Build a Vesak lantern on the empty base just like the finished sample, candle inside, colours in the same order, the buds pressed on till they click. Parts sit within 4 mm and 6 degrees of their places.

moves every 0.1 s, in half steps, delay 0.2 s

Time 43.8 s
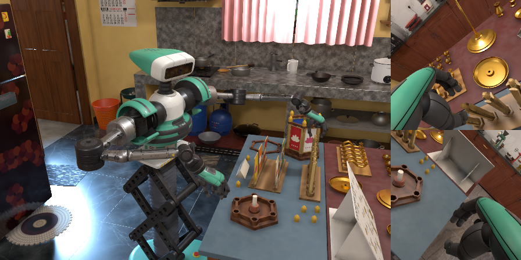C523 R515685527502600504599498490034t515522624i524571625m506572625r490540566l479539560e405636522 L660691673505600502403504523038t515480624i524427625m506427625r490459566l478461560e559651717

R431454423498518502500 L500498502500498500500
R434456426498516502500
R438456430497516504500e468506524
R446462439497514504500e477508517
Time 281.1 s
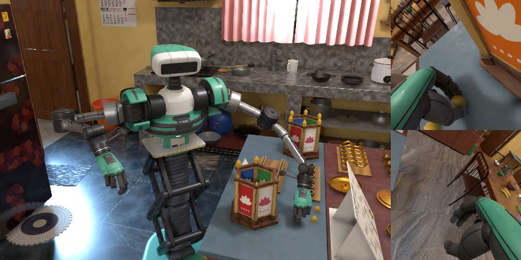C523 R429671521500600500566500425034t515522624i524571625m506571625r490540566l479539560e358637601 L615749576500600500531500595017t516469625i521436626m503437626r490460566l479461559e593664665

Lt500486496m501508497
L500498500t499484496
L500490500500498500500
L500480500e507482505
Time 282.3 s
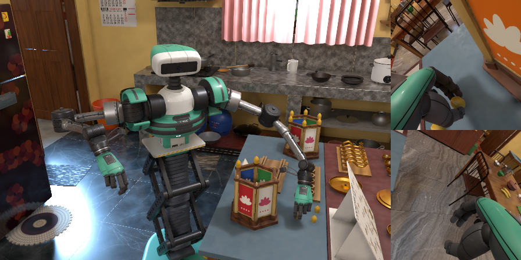C523 R429671521500600500566500425034t515522624i524571625m506572625r490540566l479539560e358636601 L615745576500600500530500595016t513469624i521438626m503438626r490460566l479461559e594661666

L500460500
L500440500
L500424500
L500408500
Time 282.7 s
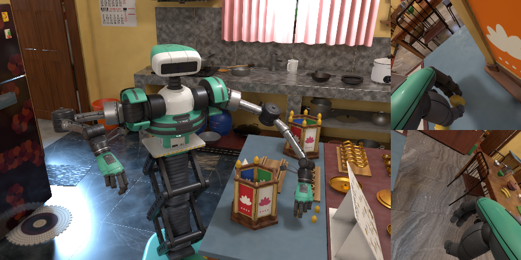C523 R429671521500600500566500425034t515522624i524571625m506571625r490540566l479539560e358636601 L615739576500600500530500595015t514466624i522437626m502436627r490460566l479461559e596657668

L498396500
L492392499
L484392498e509456520
L468396495500498502500
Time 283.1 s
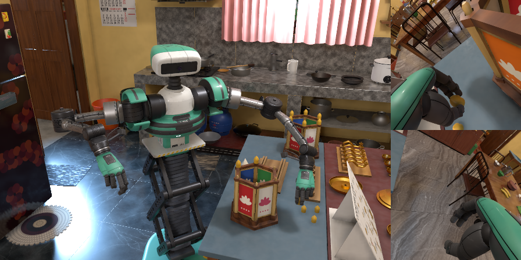C523 R429671521500600500566500425034t515522624i524571625m506572625r490540566l479539560e358636601 L615719576500600500530500595015t514466624i522436626m502436627r490460566l479461559e598649674

L455402493500496502500
L439412491500494502500
L427422489500494502500
L415434487500492502500
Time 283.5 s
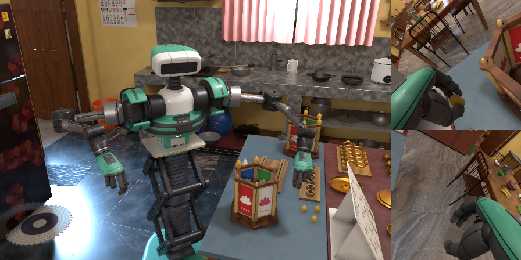C523 R429671521500600500566500425034t515522624i524571625m506571625r490540566l479539560e358637601 L607698574499600500528501596015t514466624i522437626m502436627r490460566l479461559e599642678

L405446486500492502500
L399456483500492502500
L399462483500492502500
L401472485500490502500
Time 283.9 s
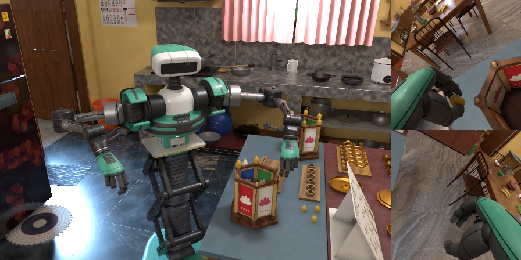C523 R429671521500600500566500425034t515522624i524571625m506572625r490540566l479539560e358637601 L589685571499600499522501597015t514466624i522436626m502436627r490460566l479461559e599640677

L405482486500492502500e500492470
L429510489500494502500
L455536493500496502500
L478546497
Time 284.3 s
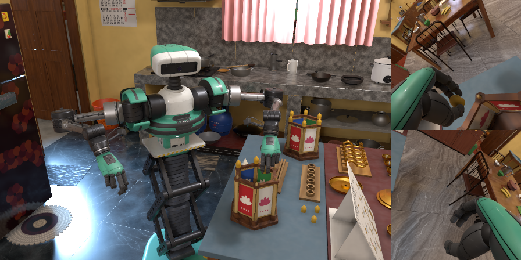C523 R429671521500600500566500425034t515522624i524571625m506571625r490540566l479539560e358637601 L568680567498600498516502599015t514466624i522436626m502436627r490460566l479461559e599639671

L494536499
L500520500
hold
hold
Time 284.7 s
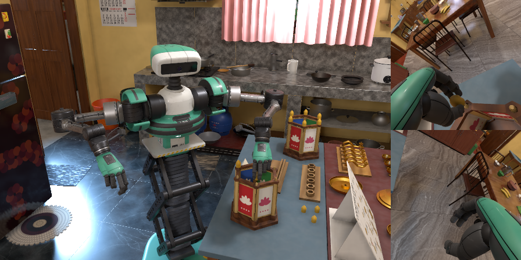C523 R429671521500600500566500425034t515522624i524571625m506571625r490540566l479539560e358637601 L564688567497600498515502599015t514466624i522436626m502436627r490460566l479461559e599641670

L502504500
L504510501
L502514502
L500514502
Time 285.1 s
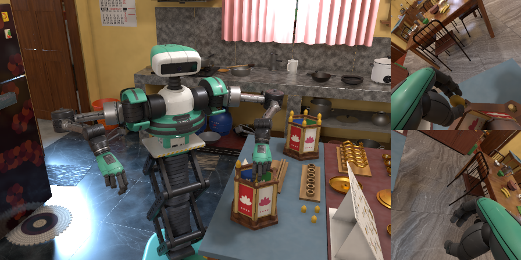C523 R429671521500600500566500425034t515522624i524571625m506571625r490540566l479539560e358637601 L564689566497600498515502599015t514466624i522436626m502436627r490460566l479461559e599642670

L500512502498500500500
L500510502494500497500
L498508502495500495500
L498506502494500497500
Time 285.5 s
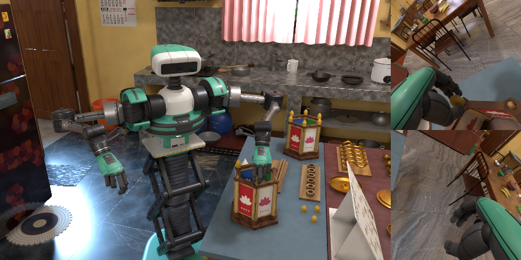C523 R429671521500600500566500425034t515522624i524571625m506571625r490540566l479539560e358637601 L565692567498600497515503599015t514466624i522436626m502436627r490460566l479461559e599642671

hold
hold
L500500500
hold
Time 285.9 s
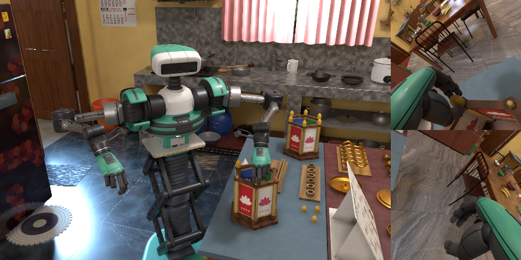C523 R429671521500600500566500425034t515522624i524571625m506571625r490540566l479539560e358637601 L564693567499600494515506599015t514466624i522436626m502436627r490460566l479461559e599643672

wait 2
Lt499500500i500502499m500504498
L500500500t500501500i500501500m500501500
L500502500i500499500m500499500
Lt500500499i500497500m500498500
Lt500501500i500497500m500497500
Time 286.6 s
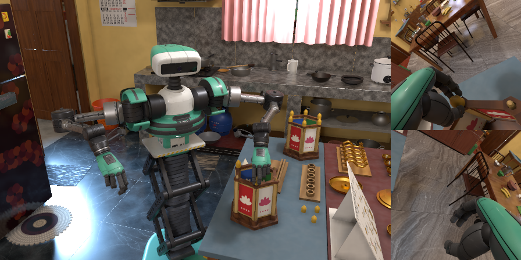C523 R429671521500600500566500425034t515522624i524571625m506571625r490540566l479539560e358637601 L564693567499600494515506599018t514469624i522437626m502436627r490460566l479461559e599643672

Lt500502500i499497500m500497500
Lt500507501i500495500m501495500
Lt501506500i501496499m503497499
Lt501505500i502498499
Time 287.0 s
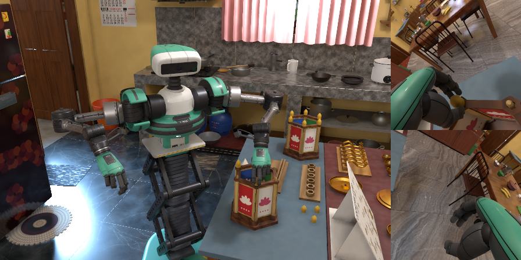C523 R429671521500600500566500425034t515522624i524571625m506571625r490540566l479539560e358637601 L564694567499600494515506599022t514470624i521433626m502432627r490460566l479461559e599643672

Lm503500499
Li501500500
hold
hold
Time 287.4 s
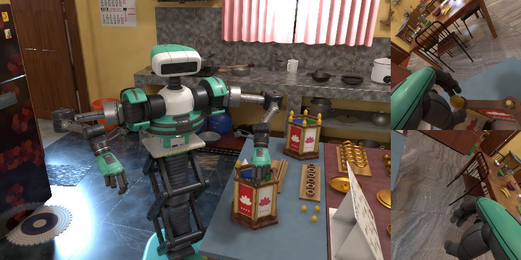C523 R429671521500600500566500425034t515522624i524571625m506571625r490540566l479539560e358637601 L564694567499600494515506599031t515475624i523430625m506430626r490460566l479461559e599643672

hold
L502480500t500505500i500496500m500496500
L502458500500498498500
L500438500
L504432503
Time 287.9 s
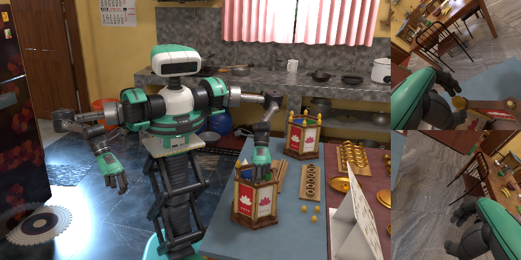C523 R429671521500600500566500425034t515522624i524571625m506571625r490540566l479539560e358637601 L565690567500600494515506599037t515479624i524427625m506427625r490460566l479461559e599642672

L528442512500496500500
L559464523502492500500
L582498532502488502500
L594528536502484502500
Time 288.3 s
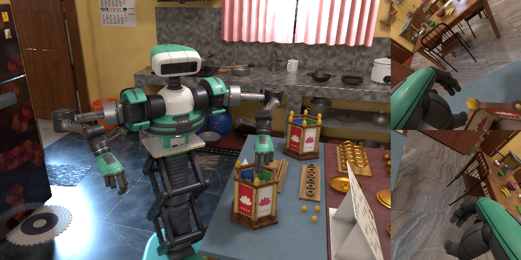C523 R429671521500600500566500425034t515522624i524571625m506571625r490540566l479539560e358637601 L570678569501600494511505599039t515480624i524426625m506426625r490460566l479461559e599639676

L598544537504484501500
L598546537504484501500
L596546534502484500500
L596546536502484500500
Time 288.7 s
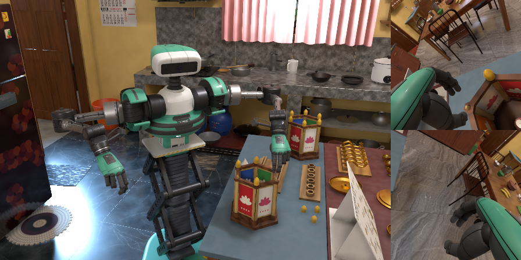C523 R429671521500600500566500425034t515522624i524571625m506572625r490540566l479539560e358637601 L591686578500600496500504600039t515480624i524426625m506426625r490460566l479461559e598639687

L594548536502486500500
L592554534502486500500
L586566533504486499500
L576576530504488499500
